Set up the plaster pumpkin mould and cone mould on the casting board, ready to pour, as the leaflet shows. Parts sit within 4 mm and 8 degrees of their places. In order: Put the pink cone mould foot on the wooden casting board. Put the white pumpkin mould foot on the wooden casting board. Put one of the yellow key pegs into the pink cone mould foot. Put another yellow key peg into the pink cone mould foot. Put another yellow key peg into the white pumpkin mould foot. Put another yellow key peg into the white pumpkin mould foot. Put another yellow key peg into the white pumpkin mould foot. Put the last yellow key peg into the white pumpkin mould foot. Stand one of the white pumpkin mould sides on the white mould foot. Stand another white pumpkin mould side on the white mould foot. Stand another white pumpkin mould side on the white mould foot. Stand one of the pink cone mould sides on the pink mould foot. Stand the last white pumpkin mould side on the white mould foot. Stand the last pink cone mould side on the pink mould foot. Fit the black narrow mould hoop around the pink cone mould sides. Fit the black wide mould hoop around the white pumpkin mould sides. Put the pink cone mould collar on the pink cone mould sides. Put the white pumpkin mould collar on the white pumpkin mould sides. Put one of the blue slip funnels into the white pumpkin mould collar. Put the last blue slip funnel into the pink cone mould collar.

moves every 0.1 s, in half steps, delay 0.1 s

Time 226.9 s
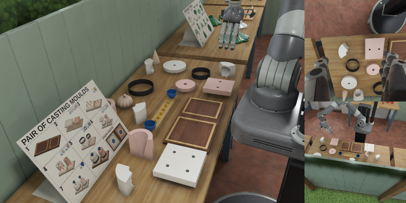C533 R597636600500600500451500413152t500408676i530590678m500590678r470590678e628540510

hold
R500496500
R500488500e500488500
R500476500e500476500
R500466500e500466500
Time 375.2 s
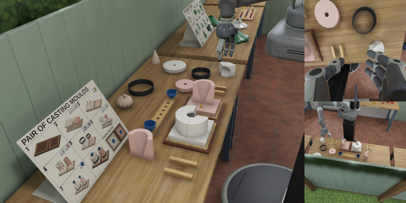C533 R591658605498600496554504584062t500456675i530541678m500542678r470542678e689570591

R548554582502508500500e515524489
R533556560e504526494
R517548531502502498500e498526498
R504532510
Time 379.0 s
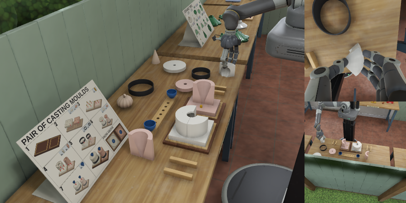C533 R600680621498600497558503582043t500468675i530528677m500534678r470529677e687572592

Re475436517
hold
Re469442513
Re455424516
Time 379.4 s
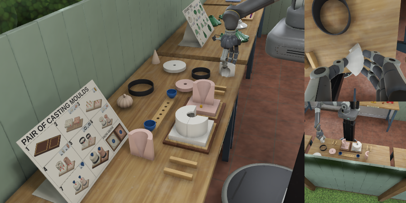C533 R600680621498600497558504582043t500468675i530528677m500534678r470529677e681559595

R500500500e455432512
Re460446508
Re454448508
Re452450506
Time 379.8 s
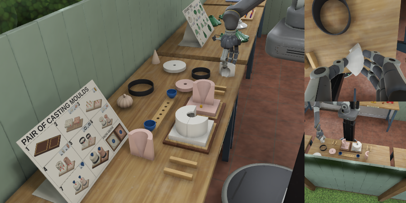C533 R600680621498600497558503582043t500468675i530528677m500534678r470529677e671546598

Re452454504
Re452458502
Re450460500
Re450460498
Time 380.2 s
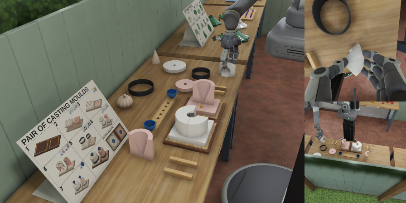C533 R600680621498600497558503582043t500468675i530528677m500534678r470529677e660536598

Re448466498
Re450470498
Re450472496
Re450476494
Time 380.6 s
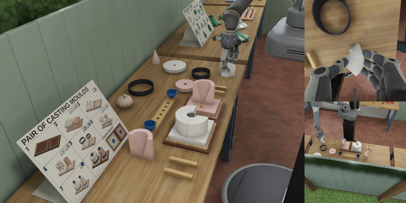C533 R600680621498600497558504582043t500468675i530528677m500534678r470529677e649528597

Re452478494
Re454482494
Re456486494
Re458486492
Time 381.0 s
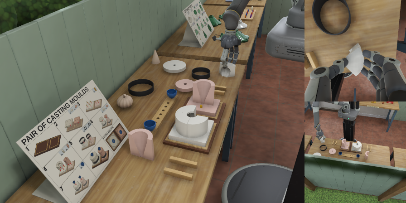C533 R600680621498600497558504582043t500468675i530528677m500534678r470529677e639524596

Re460488492
Re462490492
Re464492492
Re466494492
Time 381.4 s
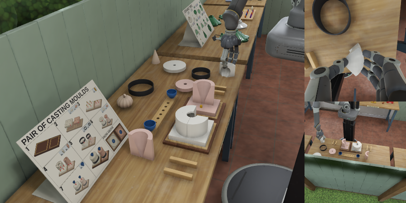C533 R600680621498600497558504582043t500468675i530528677m500534678r470529677e631521594

Re466494492
Re468494493
R500498500e470492491
R498484496
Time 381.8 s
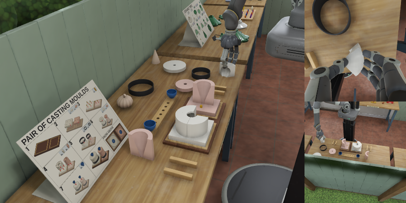C533 R600680621498600497558504582043t500468675i530528677m500534678r470529677e625520592

R494464490500502500500
R489446469500504500500
R483434443498508500500
R475432427498510498500
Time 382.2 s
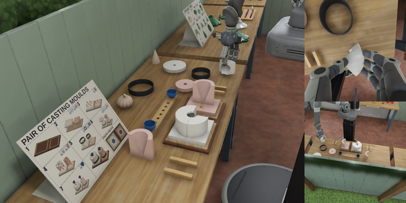C533 R599672617497600497559504580043t500468675i530528677m500534678r470529677e622509585

R472438419500510498500
R470444415500512500500
R472448413498512500500
R470452411498512500500
